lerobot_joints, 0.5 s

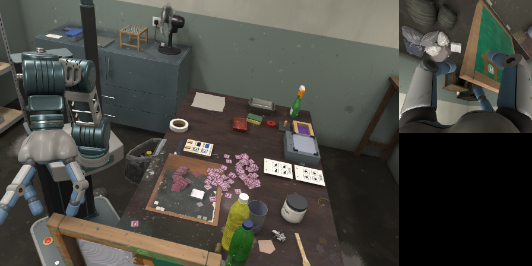R joints -13 51 9 65 -28 71 -43, 642 -193 507, 52 -21 -83, 74 60 31, 63, tips 0 -41 158, 75 0 158, 0 41 157, -124 0 138. Torso joints 590. Camera 1109 -253 1006, -61 56 -57, 61 78 12
{"j1.pos": -13.1, "j2.pos": 50.8, "j3.pos": 8.9, "j4.pos": 64.6, "j5.pos": -28.3, "j6.pos": 71.4, "j7.pos": -42.6, "grip.pos": 39, "thumb_x.pos": 0.0, "thumb_y.pos": -41.2, "thumb_z.pos": 157.5, "index_x.pos": 75.0, "index_y.pos": 0.0, "index_z.pos": 157.5, "middle_x.pos": 0.0, "middle_y.pos": 41.1, "middle_z.pos": 157.5, "ring_x.pos": -124.1, "ring_y.pos": 0.0, "ring_z.pos": 138.0, "t1.pos": 590.1}

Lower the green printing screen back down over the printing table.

{"j1.pos": -5.4, "j2.pos": 44.5, "j3.pos": 18.5, "j4.pos": 56.7, "j5.pos": -38.8, "j6.pos": 73.1, "j7.pos": -33.1, "grip.pos": 40, "thumb_x.pos": 0.0, "thumb_y.pos": -40.6, "thumb_z.pos": 157.5, "index_x.pos": 75.0, "index_y.pos": 0.0, "index_z.pos": 157.6, "middle_x.pos": 0.0, "middle_y.pos": 41.4, "middle_z.pos": 157.5, "ring_x.pos": -124.4, "ring_y.pos": 0.0, "ring_z.pos": 137.6, "t1.pos": 590.2}
